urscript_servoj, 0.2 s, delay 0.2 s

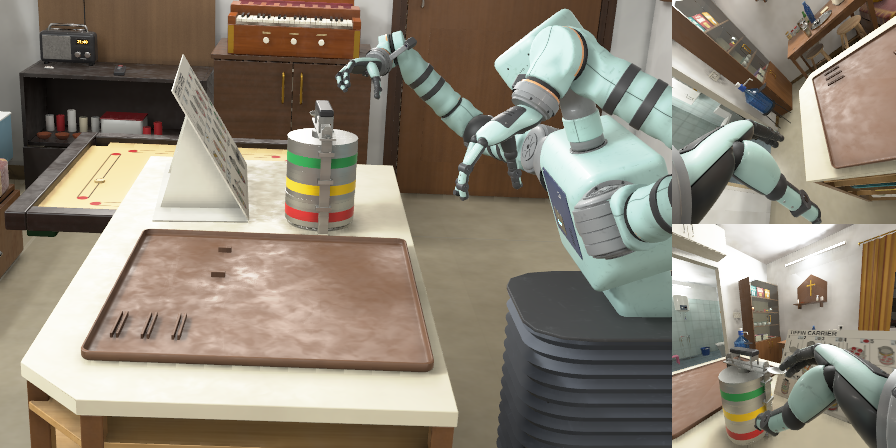R joints 39 80 28 87 156 -93 42, 523 -379 235, -4 82 -57, 93 24 28, 60, tips 13 3 104, 20 75 105, 5 75 105. L joints 88 137 -29 116 144 -110 84, 386 429 268, 0 0 -100, -87 -50 0, 81, tips 13 10 103, 18 -89 104, 3 -90 105. Torso joints 83. Base. Camera 637 1691 640, -3 -94 -33, -100 2 5
servoj([0.6753, 1.3945, 0.4827, 1.5152, 2.7153, -1.6281, 0.7359]) # right
rq_move(65) # right
set_thumb([0.013, 0.003, 0.104]) # right
set_index([0.020, 0.075, 0.105]) # right
set_middle([0.005, 0.075, 0.105]) # right
servoj([1.5301, 2.3901, -0.4992, 2.0324, 2.5187, -1.9188, 1.4720]) # left
rq_move(0) # left
set_thumb([0.013, 0.010, 0.103]) # left
set_index([0.018, -0.089, 0.104]) # left
set_middle([0.003, -0.090, 0.105]) # left
set_torso([0.083])
set_base([0.000, 0.000, 0.0000])

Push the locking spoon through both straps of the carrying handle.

halt
